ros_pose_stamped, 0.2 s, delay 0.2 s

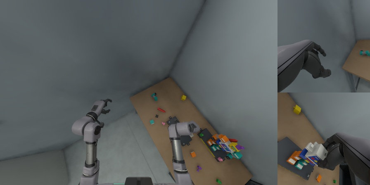R 253 -392 197, -30 -18 -94, 49 -87 1, 37, tips 15 20 124, 23 72 125, 5 72 125, -12 42 56, -28 40 51. L 403 214 329, 30 -29 -91, -94 7 -33, 31, tips 15 -14 125, 23 -78 126, 5 -44 74, -11 -40 66, -27 -38 60. Base. Head 0 66. Camera 219 0 980, 41 0 -91, 0 -100 0
right_pose: {position: {x: 0.2534, y: -0.3924, z: 0.1971}, orientation: {x: 0.952, y: 0.251, z: -0.169, w: 0.049}}
right_gripper: {position: 0.0372}
right_thumb: {thumb_x: 0.0151, thumb_y: 0.0198, thumb_z: 0.1242}
right_index: {index_x: 0.0227, index_y: 0.0720, index_z: 0.1249}
right_middle: {middle_x: 0.0050, middle_y: 0.0720, middle_z: 0.1249}
right_ring: {ring_x: -0.0117, ring_y: 0.0419, ring_z: 0.0557}
right_little: {little_x: -0.0276, little_y: 0.0397, little_z: 0.0512}
left_pose: {position: {x: 0.4034, y: 0.2141, z: 0.3293}, orientation: {x: -0.649, y: 0.731, z: -0.211, w: 0.017}}
left_gripper: {position: 0.0315}
left_thumb: {thumb_x: 0.0151, thumb_y: -0.0144, thumb_z: 0.1245}
left_index: {index_x: 0.0233, index_y: -0.0783, index_z: 0.1257}
left_middle: {middle_x: 0.0050, middle_y: -0.0436, middle_z: 0.0743}
left_ring: {ring_x: -0.0113, ring_y: -0.0404, ring_z: 0.0661}
left_little: {little_x: -0.0271, little_y: -0.0379, little_z: 0.0597}
base: {forward: 0.0000, left: 0.0000, turn_left: 0.000}
head: {pan: 0.001, tilt: 1.153}

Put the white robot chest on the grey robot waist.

right_pose: {position: {x: 0.2534, y: -0.3924, z: 0.1941}, orientation: {x: 0.952, y: 0.251, z: -0.169, w: 0.049}}
right_gripper: {position: 0.0224}
right_thumb: {thumb_x: 0.0161, thumb_y: 0.0347, thumb_z: 0.1212}
right_index: {index_x: 0.0218, index_y: 0.0647, index_z: 0.1233}
right_middle: {middle_x: 0.0050, middle_y: 0.0646, middle_z: 0.1230}
right_ring: {ring_x: -0.0116, ring_y: 0.0419, ring_z: 0.0556}
right_little: {little_x: -0.0273, little_y: 0.0393, little_z: 0.0520}
left_pose: {position: {x: 0.4036, y: 0.2142, z: 0.3293}, orientation: {x: -0.648, y: 0.731, z: -0.211, w: 0.017}}
left_gripper: {position: 0.0319}
left_thumb: {thumb_x: 0.0151, thumb_y: -0.0138, thumb_z: 0.1245}
left_index: {index_x: 0.0231, index_y: -0.0784, index_z: 0.1257}
left_middle: {middle_x: 0.0050, middle_y: -0.0436, middle_z: 0.0744}
left_ring: {ring_x: -0.0115, ring_y: -0.0403, ring_z: 0.0662}
left_little: {little_x: -0.0274, little_y: -0.0379, little_z: 0.0598}
base: {forward: 0.0000, left: 0.0001, turn_left: 0.000}
